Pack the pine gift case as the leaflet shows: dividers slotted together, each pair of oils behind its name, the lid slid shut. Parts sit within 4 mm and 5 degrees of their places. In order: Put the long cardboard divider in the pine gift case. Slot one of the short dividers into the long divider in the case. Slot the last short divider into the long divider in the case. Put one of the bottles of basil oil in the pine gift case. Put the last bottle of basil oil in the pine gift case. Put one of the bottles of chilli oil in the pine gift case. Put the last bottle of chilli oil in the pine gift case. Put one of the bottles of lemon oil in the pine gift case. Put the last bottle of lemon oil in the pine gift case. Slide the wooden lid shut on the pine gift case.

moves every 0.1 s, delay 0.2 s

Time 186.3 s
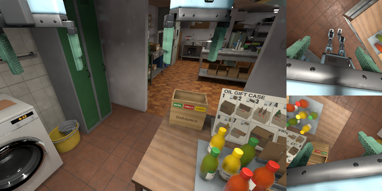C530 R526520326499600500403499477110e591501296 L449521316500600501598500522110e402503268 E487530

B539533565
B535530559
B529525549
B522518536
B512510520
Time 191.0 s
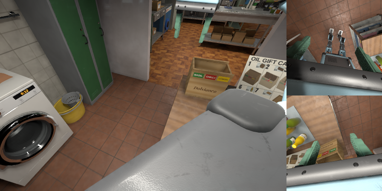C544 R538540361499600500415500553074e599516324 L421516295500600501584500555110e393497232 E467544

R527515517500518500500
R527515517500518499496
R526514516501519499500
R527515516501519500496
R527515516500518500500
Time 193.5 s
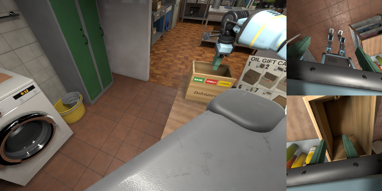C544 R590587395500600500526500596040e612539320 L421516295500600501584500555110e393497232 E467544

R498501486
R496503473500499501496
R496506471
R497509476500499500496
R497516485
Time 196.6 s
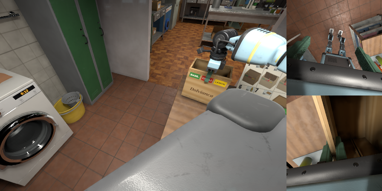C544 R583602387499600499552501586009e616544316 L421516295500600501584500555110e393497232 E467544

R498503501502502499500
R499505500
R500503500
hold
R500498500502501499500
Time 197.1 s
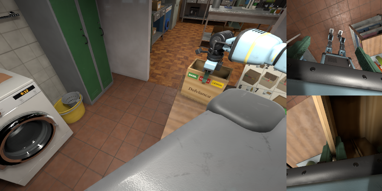C544 R581605388499600500557500582009e615544318 L421516295500600501584500555110e393497232 E467544

hold
hold
R500498500
R500502500500500500521
hold
hold
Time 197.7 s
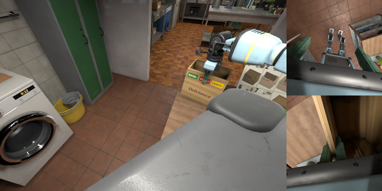C544 R581605388500600500558500581009e615544318 L421516295500600501584500555110e393497232 E467544

hold
hold
hold
R500485500
R500469500
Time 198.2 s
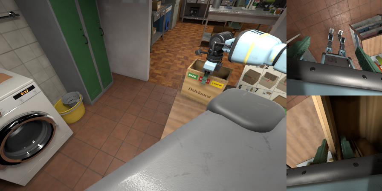C544 R582606388500600500558500581030e615544318 L421516295500600501584500555110e393497232 E467544

R501457498
R505454494499499500504
R515465482499497500500
R526480469500496500500
R533491461500495500500
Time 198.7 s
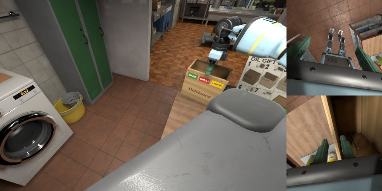C544 R583589387500600500558500582034e616542317 L421516295500600501584500555110e393497232 E467544

R535497459499494500500
R535500459499494500500
R535500461499495500500e517518462
R539500464499495500500e516508461 Le500501502
R543501468499496500500e515498460
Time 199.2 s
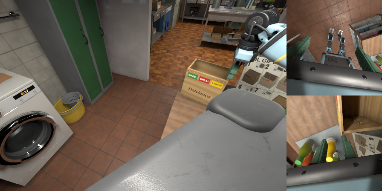C544 R599583368499600501549500587034e627554300 L421516295500600501584500555110e393497232 E467544

R547503474499497499500e512492463
R548501479500497500500e510486466
R550503481e508480469
R550503482500498500500e506476472
R550504482500498499500e504474476
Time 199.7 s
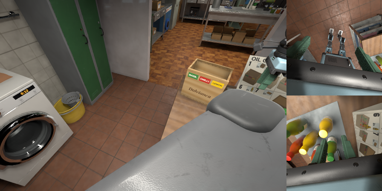C544 R624583352500600500543500590034e635553279 L421515294500600501584500555110e393498232 E467544

R549504483e502474480
R550503483500499500500
R550503482500498500500
R549504482500498500500
R549504483500498499500
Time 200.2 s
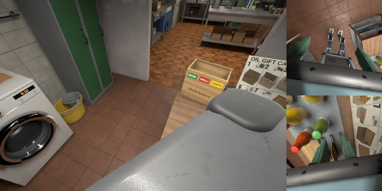C544 R651586343499600500540501591034e637541268 L421516295500600501584499555110e393498233 E467544

R549504483500498499500
R548505483500498500500e499503511
R544512484e499507514
R536519488500499499500
R521523494500499499500
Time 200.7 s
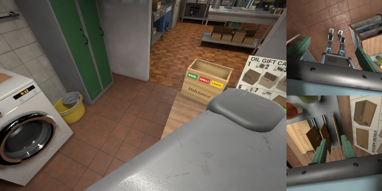C544 R678588334499600500537500593034e636540269 L421516295500600501584499555110e393498232 E467544

R506523498
R500514501
R499505501
hold
R500500500
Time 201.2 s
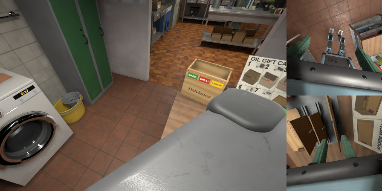C544 R688598330500600500536500593034e636544273 L421516295500600501584500555110e393498232 E467544

R501501500500500500489
R501510501
R501520502500499500488
R502524501
R501523500
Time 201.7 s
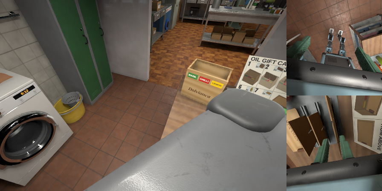C544 R689600330500600500536500593023e636545273 L421516295500600501584500555110e393498232 E467544

R500521500
R500518500
R500510500
hold
hold
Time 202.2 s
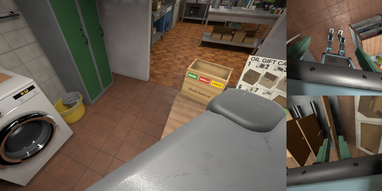C544 R689612331500600500535500594022e636550275 L421516295500600501584500555110e393498232 E467544

R500500500500500500478
hold
hold
hold
hold
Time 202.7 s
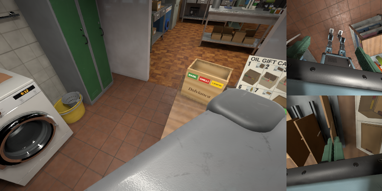C544 R689612331500600500535500594002e636550275 L421516295500600501584500555110e393498232 E467544

hold
R500486500e499497497
R500471500e500491498
R500461499e500485498
R500456500e499482499
R500451500
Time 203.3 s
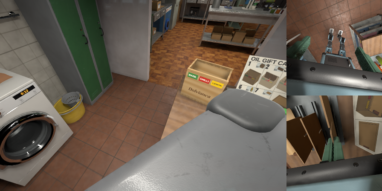C544 R689604330500600500535500594002e636548274 L421516295500600501584500555110e393498232 E467544

R500448500
R500446500
R499445501
R499446501
R500448501
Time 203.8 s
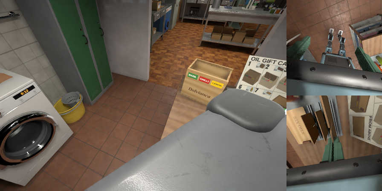C544 R689576330500600500535500594002e635536276 L421516295500600501584500555110e393498232 E467544

R499458502
R496469503
R496474503501501499500
R496474503
R487473510500501500500
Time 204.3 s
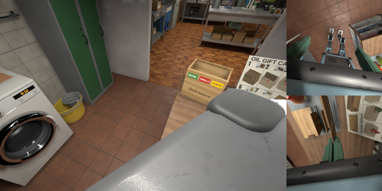C544 R688553331500600500535500594002e629522286 L421516295500600501584500555110e393498232 E467544

R474473520500502500500e494489506
R465479528500503500500e499492494
R460489531500503500500e500490489
R458496531500503500500e498486490
R456500532500503501500e492483497
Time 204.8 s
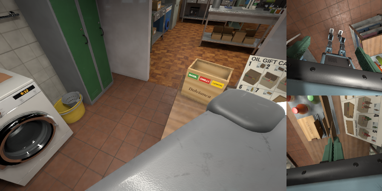C544 R676540341501600500538499592002e626515289 L421516295500600501584500555110e393498232 E467544

R455501533501503501500e490482503
R455501534501504501500e489486508
R456500534501504501500e489491514
R457500534501503500500e489494518
R456500533500503500500
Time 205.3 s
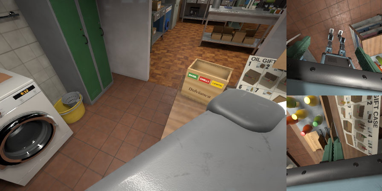C544 R652540358501600500544500590002e622507289 L421516295500600501584500555110e393498232 E467544

R456500533500504500500
R456500534501504501500
R456500534501503501500
R456500533501503500500
R456500533501503500500
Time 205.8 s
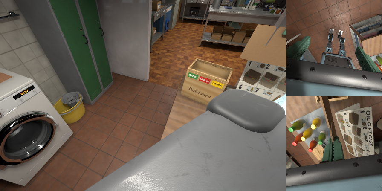C544 R628540376500600500550500586002e614503300 L421515294500600501584500555110e393498232 E467544

R456499533501503500500
R456499533500503500500
R456502532500503500500
R457507532501503501500
R468521525
